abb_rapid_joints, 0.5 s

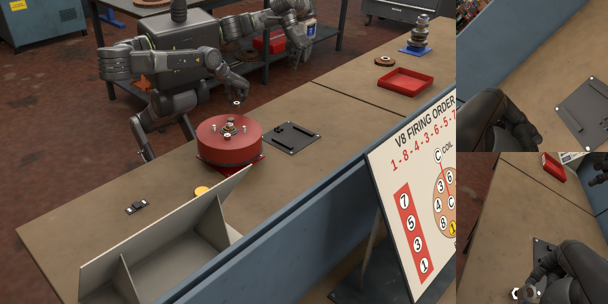R joints 116 29 -101 121 93 -44 17, 362 41 940, 1 -1 -100, 22 97 0, 8, tips 15 30 124, 16 61 126, 7 45 63, -10 42 56, -22 42 51. L joints 122 69 -85 128 83 -88 61, 419 258 1047, 0 -1 -100, -100 -2 0, 0, tips 21 -44 81, 18 -48 125, 6 -44 74, -10 -40 66, -22 -39 60. Torso joints 214. Base. Camera 1424 -686 1639, -69 44 -58, 56 83 -3
T_ROB_R: MoveAbsJ [116.2,28.8,-101.2,120.5,93.2,-44.4,16.9], vmax, fine, tool0;
T_ROB_R: g_MoveTo 7.9;
T_ROB_R: Set_thumb [15.2,30.1,124.2];
T_ROB_R: Set_index [16.0,61.0,125.8];
T_ROB_R: Set_middle [6.9,45.0,63.2];
T_ROB_R: Set_ring [-10.3,42.0,55.9];
T_ROB_R: Set_little [-21.9,41.8,51.0];
T_ROB_L: MoveAbsJ [122.5,68.7,-85.3,128.0,82.8,-87.9,60.5], vmax, fine, tool0;
T_ROB_L: g_MoveTo 0.0;
T_ROB_L: Set_thumb [21.1,-44.4,80.7];
T_ROB_L: Set_index [17.6,-48.0,124.7];
T_ROB_L: Set_middle [5.8,-43.8,74.2];
T_ROB_L: Set_ring [-9.9,-40.3,65.9];
T_ROB_L: Set_little [-22.1,-38.7,59.9];
Set_torso [214.3];
Set_base [0.0,0.0,0.0];

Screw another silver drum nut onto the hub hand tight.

T_ROB_R: MoveAbsJ [108.2,30.1,-88.2,93.3,121.1,-66.2,-36.1], vmax, fine, tool0;
T_ROB_R: g_MoveTo 0.0;
T_ROB_R: Set_thumb [16.0,41.6,120.5];
T_ROB_R: Set_index [17.6,49.2,122.2];
T_ROB_R: Set_middle [6.9,45.0,63.0];
T_ROB_R: Set_ring [-10.1,41.9,56.3];
T_ROB_R: Set_little [-21.5,41.8,50.7];
T_ROB_L: Set_thumb [21.7,-44.6,80.8];
T_ROB_L: Set_index [17.2,-48.4,124.4];
T_ROB_L: Set_middle [5.8,-43.8,74.1];
T_ROB_L: Set_ring [-10.0,-39.9,66.4];
T_ROB_L: Set_little [-22.1,-38.8,59.8];
Set_base [-0.2,0.0,0.0];
